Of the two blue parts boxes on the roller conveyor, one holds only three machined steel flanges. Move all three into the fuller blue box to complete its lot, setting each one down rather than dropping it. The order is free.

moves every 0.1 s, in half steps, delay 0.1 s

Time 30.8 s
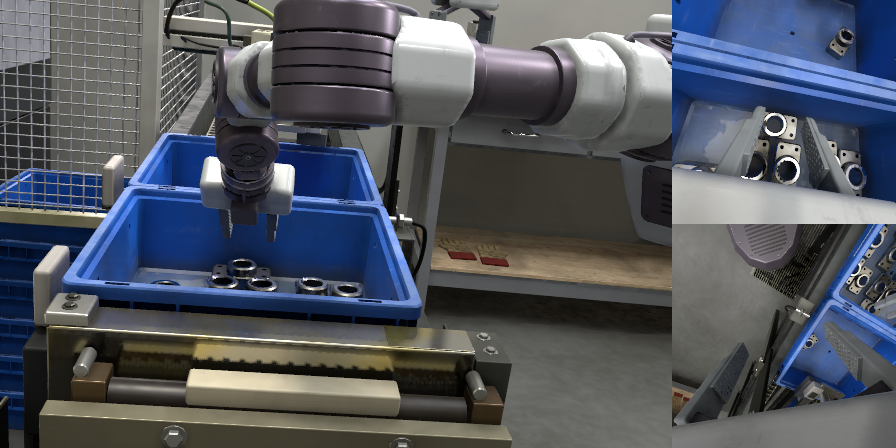C517 R546529542500600500429500429104e606458557 L478586508500574567600501500048e502516403

L538432513502532500500
L539442534500534500500
L539452552500536500500
L541464568502538501500
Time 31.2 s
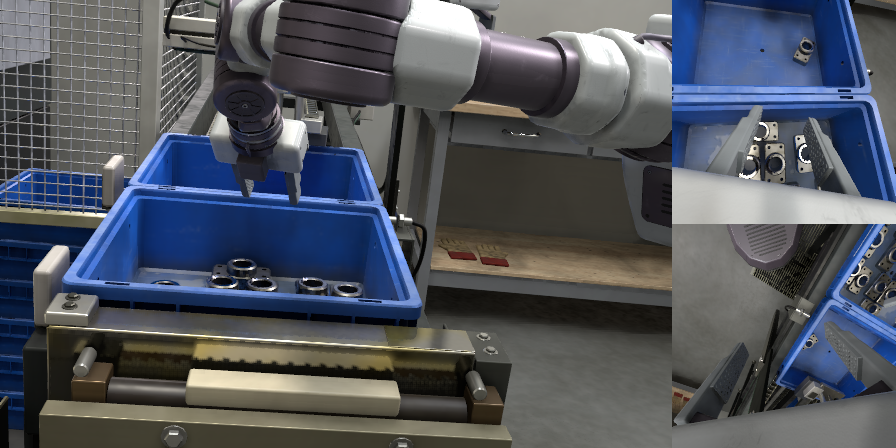C517 R546529542500600500429500429104e606458557 L486571510515573566597501477055e501510406

L543476576502538501500
L542490580502538500500
L544502582502538500500
L544520580502536500500e485488609
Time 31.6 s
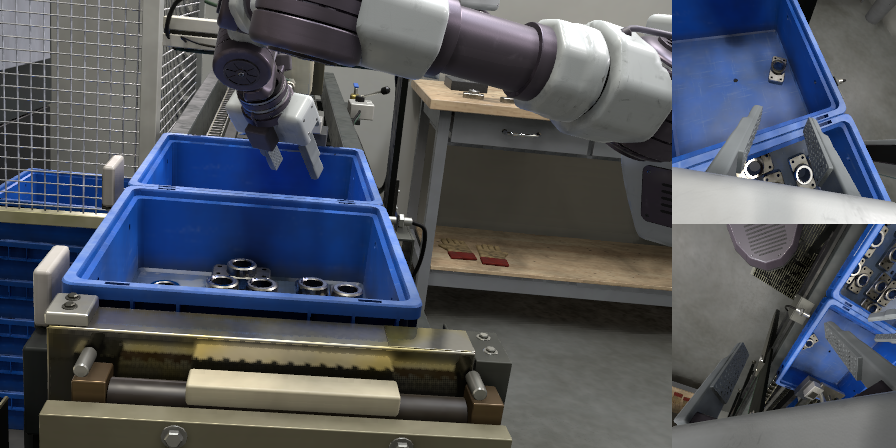C517 R546529542500600500429500429104e606458557 L493565525532573561587502451055e496504423

L543534576502536500500
L542546570504538499500
L541558566506538499500
L533566562505536497500
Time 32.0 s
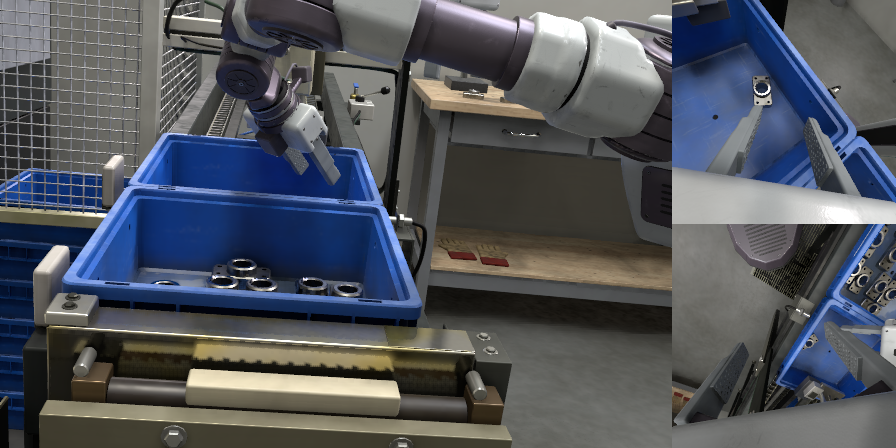C517 R546529542500600500429500429104e606458557 L502572541548571551571502430055e493504446

L522566558505536497500
L507558556505534495500
L494546553505532495500
L487532548505528495500
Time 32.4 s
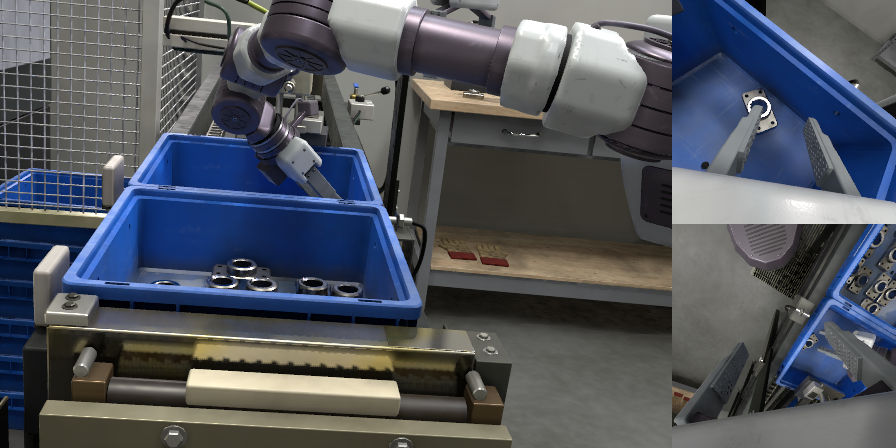C517 R546529542500600500429500429104e606458557 L506584552561569540553503415055e497511471

L487520540503522495500
L493510524501514498500
L498502511
hold
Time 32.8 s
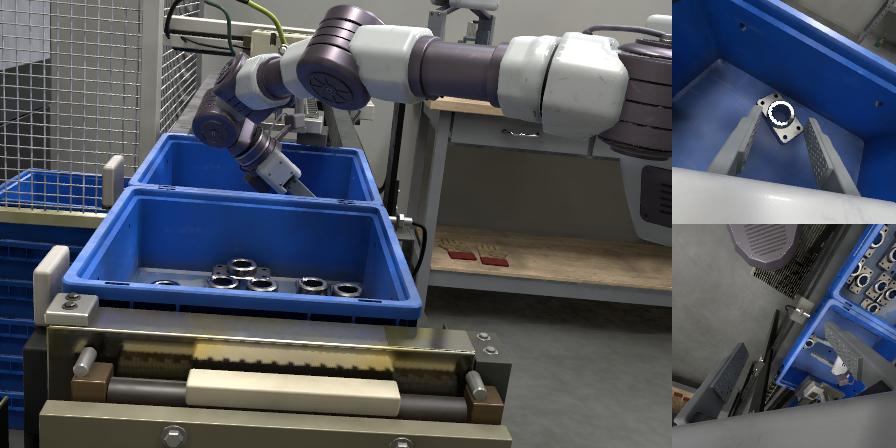C517 R546529542500600500429500429104e606458557 L503591562570565529536503407055e506522493

hold
hold
hold
hold
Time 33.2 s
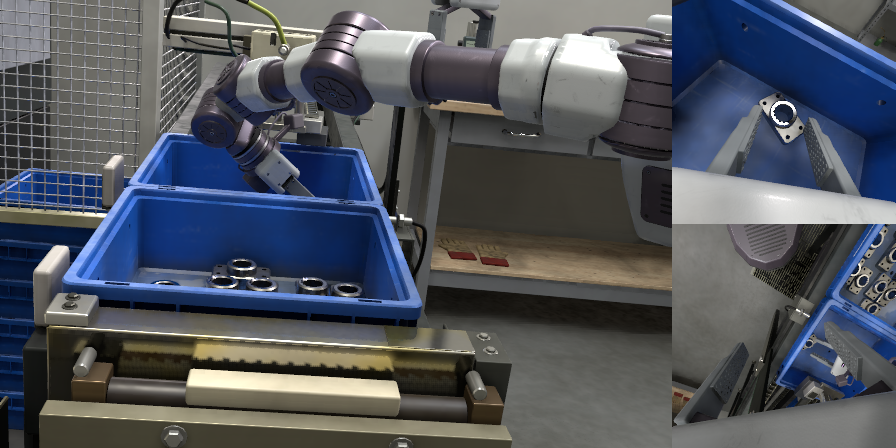C517 R546529542500600500429500429104e606458557 L503591562570565529535503406055e507523493

L505498497
hold
hold
hold
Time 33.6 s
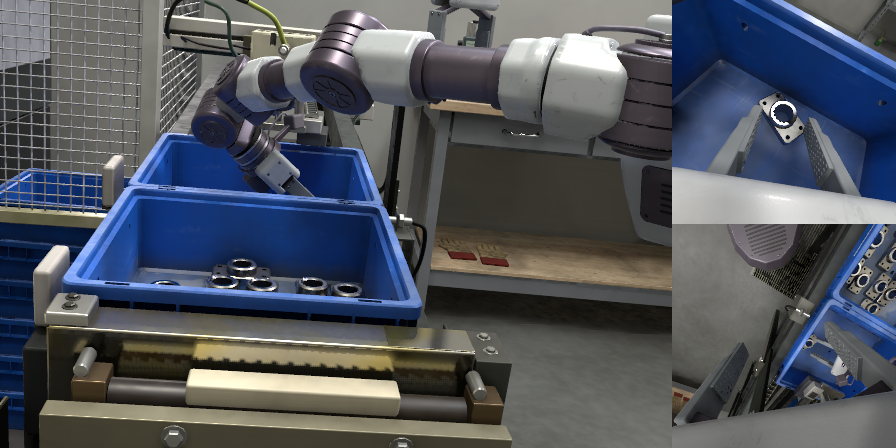C517 R546529542500600500429500429104e606458557 L503591562570565529535503406055e507523493

hold
L515504501
L526510504
L530514507
L527512508
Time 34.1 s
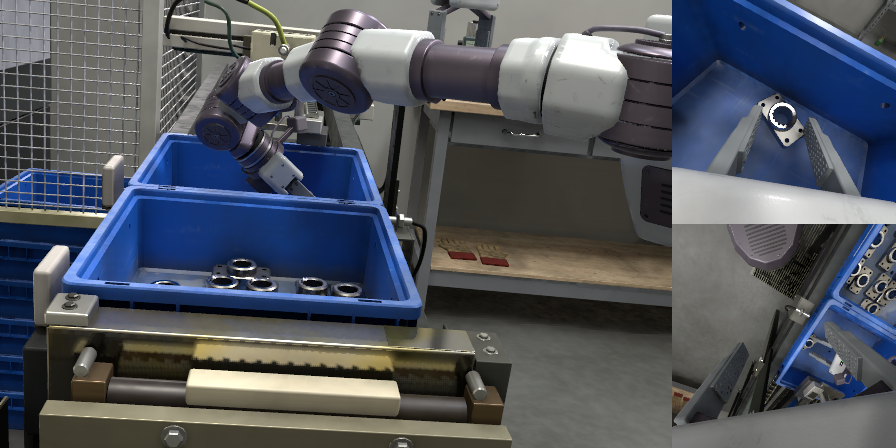C517 R546529542500600500429500429104e606458557 L505592563570565529535503406055e507523493

L522512505500500500500
L515510503
L510506500
hold
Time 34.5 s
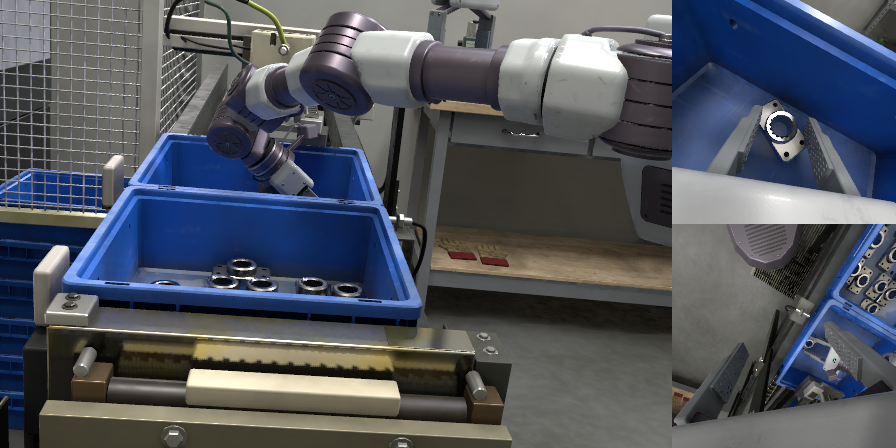C517 R546529542500600500429500429104e606458557 L508595564571565529535503406055e507524493

hold
L504496499500500500460
L504498499500500500460
L504500499500500500460
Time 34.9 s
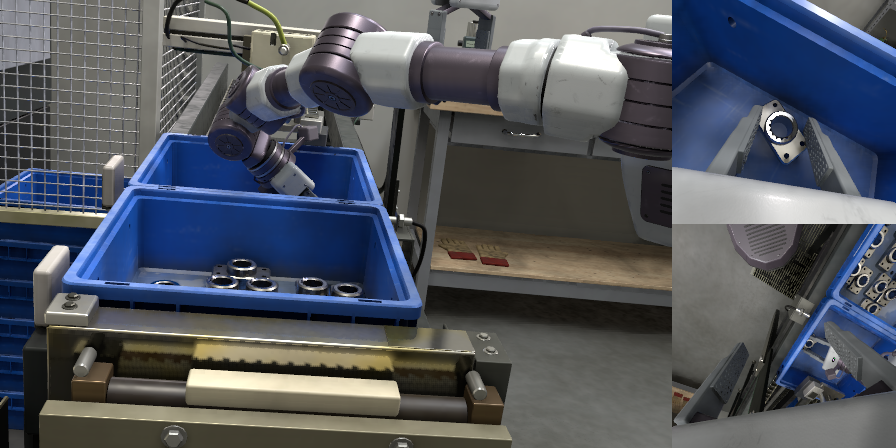C517 R546529542500600500429500429104e606458557 L509595564571565529535503406055e507524493

L504500499500500500460
L504498499500500500460
hold
hold
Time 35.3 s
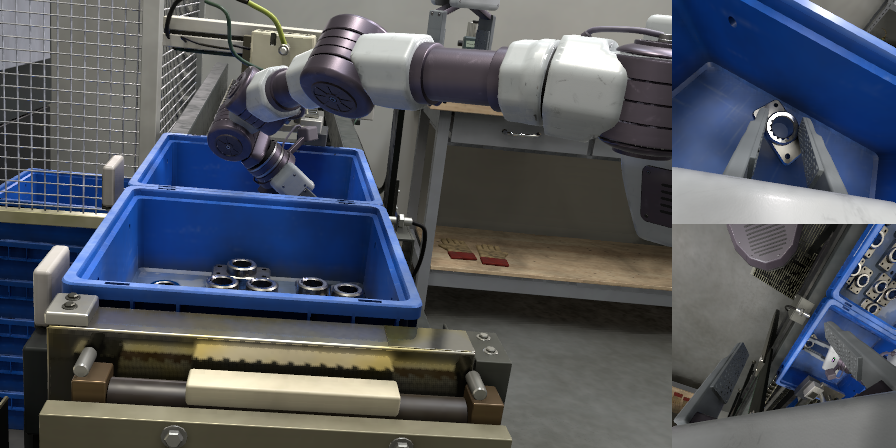C517 R546529542500600500429500429104e606458557 L509596564571565529535503406039e507524493

hold
hold
hold
L505482486500494500500
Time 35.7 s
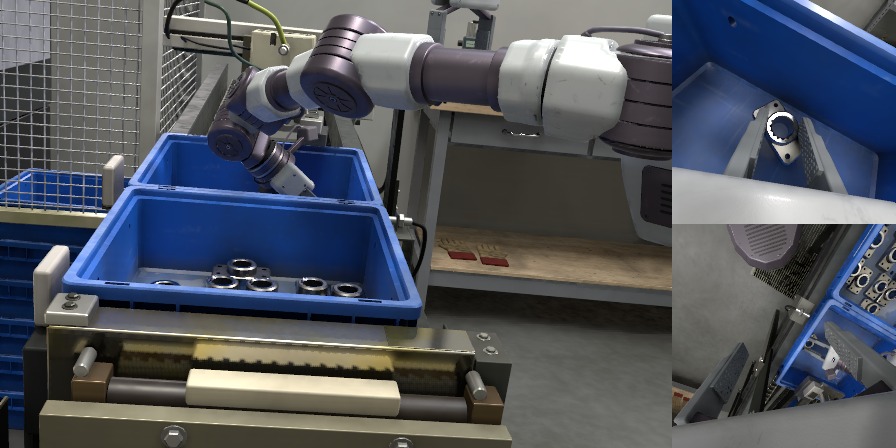C517 R546529542500600500429500429104e606458557 L509596564571565529535503406039e507524493

L505468476500488500500
L503452462500480500500
L503448454500476500500
L501444452502472500500
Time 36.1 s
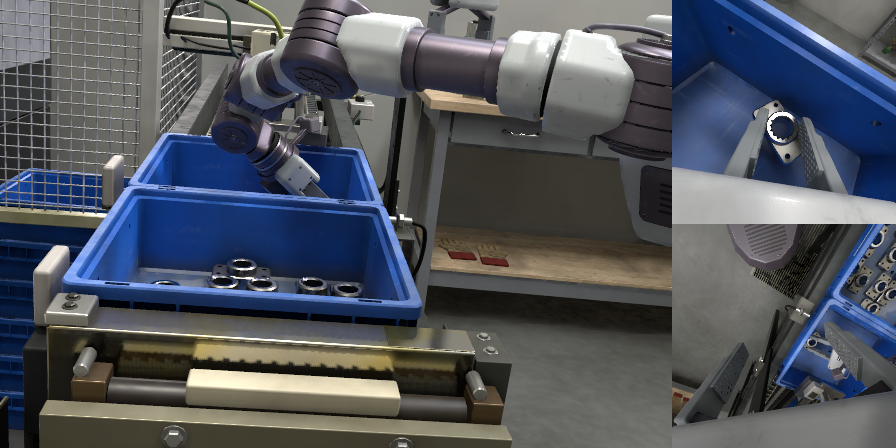C517 R546529542500600500429500429104e606458557 L509590560567565536545503411039e501518483

L497444455501470498500
L492440459500470498500
L486436458500468498500
L478428458500466498500
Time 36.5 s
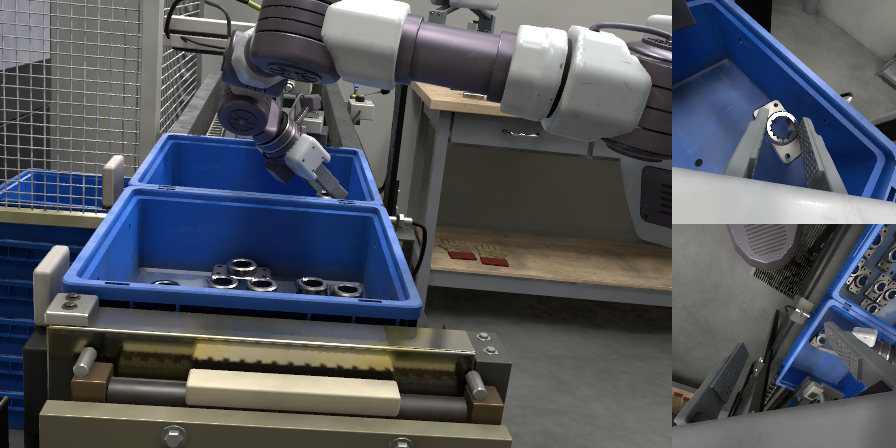C517 R546529542500600500429500429104e606458557 L507579551558565549563503422039e493513459

L469426456501462498500
L462428454502462500500
L456436447500462498500
L451446442500462498500
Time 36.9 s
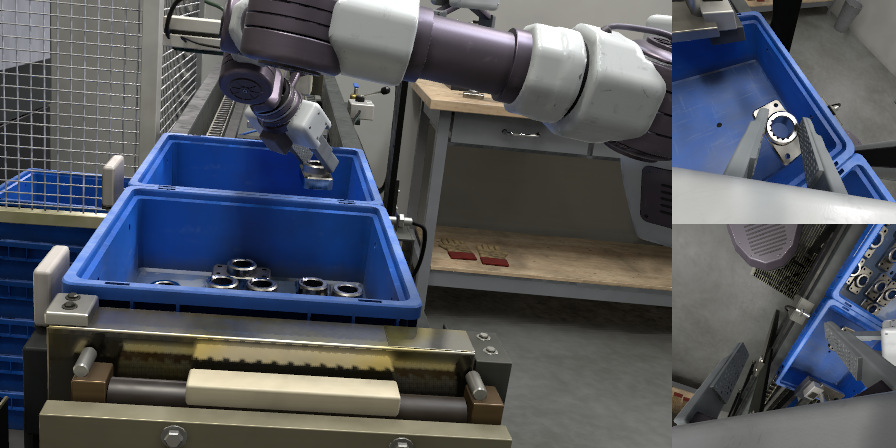C517 R546529542500600500429500429104e606458557 L501567543545564562579503439039e493509437

L448456436501462498500
L444468429502462500500
L444478423500462498500
L442490419500462498500
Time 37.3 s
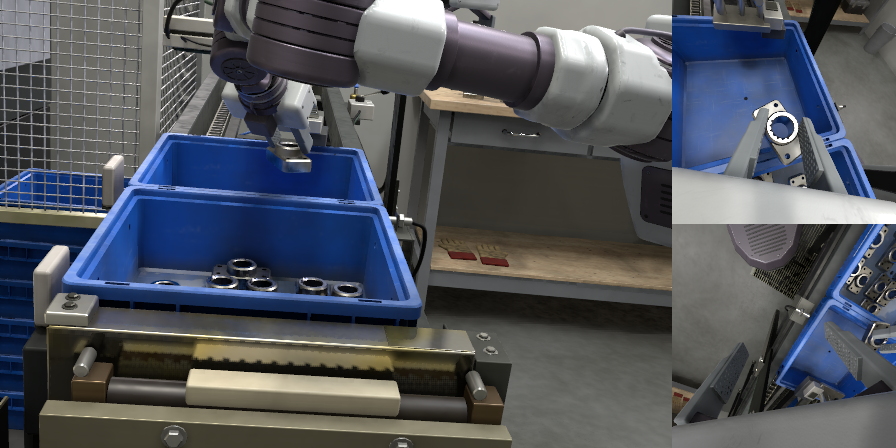C517 R546529542500600500429500429104e606458557 L488558527525563573594502467039e496509418

L442502419501462498500
L440512422502462500500
L441522426500462500500
L439532436500462498500
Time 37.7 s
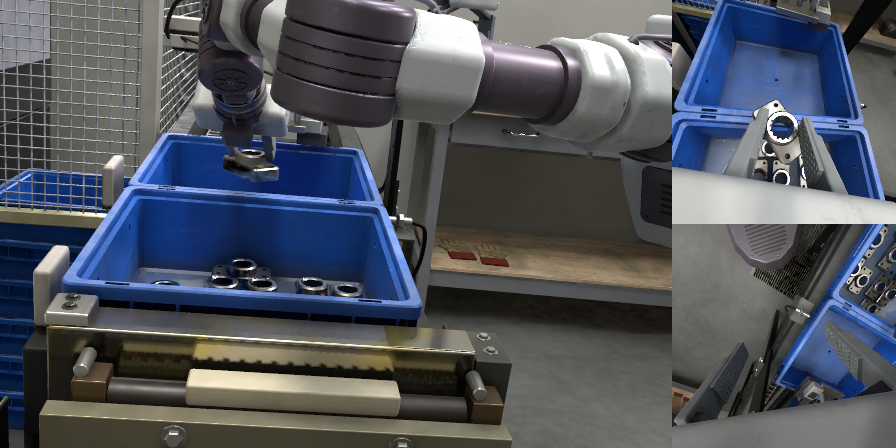C517 R546529542500600500429500429104e606458557 L475559511505563578600501494039e503514402

L440542449500462498500
L443548466500464500500
L446554482500466500500
L450562496500468500500
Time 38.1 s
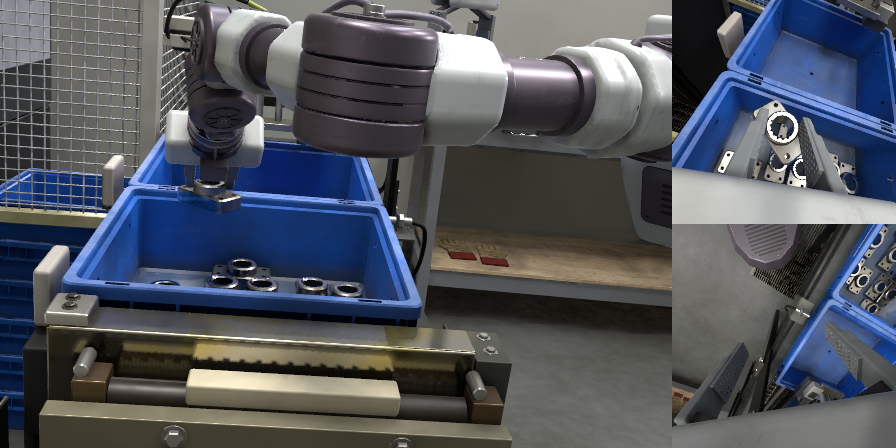C517 R546529542500600500429500429104e606458557 L462569502485563576598500520039e507518394

L454564505500470500500
L465560508500478500500
L480548509502486500500e483506525
L493526506e489502515
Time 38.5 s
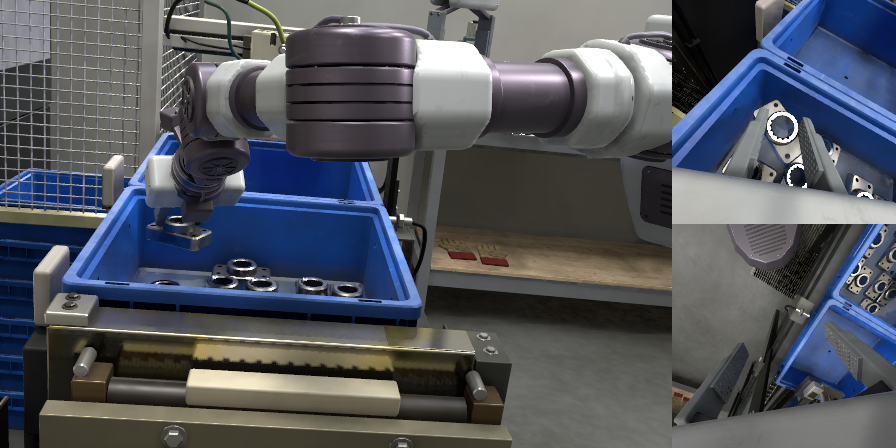C517 R546529542500600500429500429104e606458557 L454581502472564572593499536039e505521397

L501504504500498502500e494498508
L504494501
hold
hold
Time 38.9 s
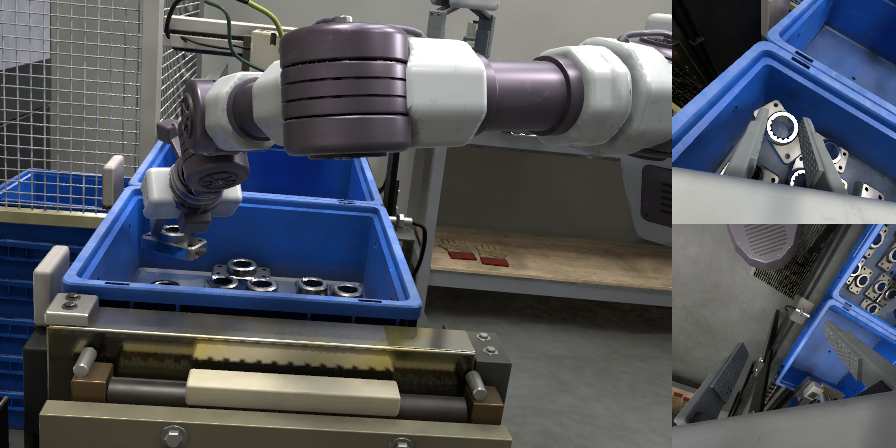C517 R546529542500600500429500429104e606457557 L452585503470563571592499539039e504521399

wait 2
L502496501
hold
L502494501
hold
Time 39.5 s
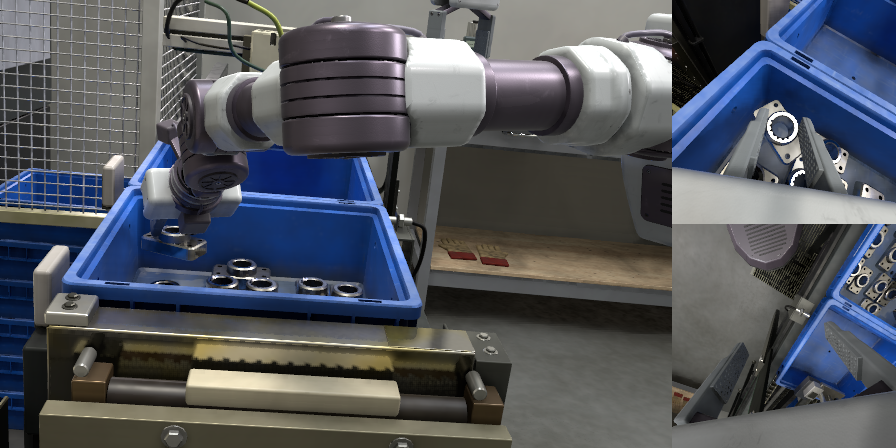C517 R546529542500600500429500429104e606457557 L452585503470563571592499539039e504521399

hold
L501502504
L498508507502500500500
L499518506
L500522502
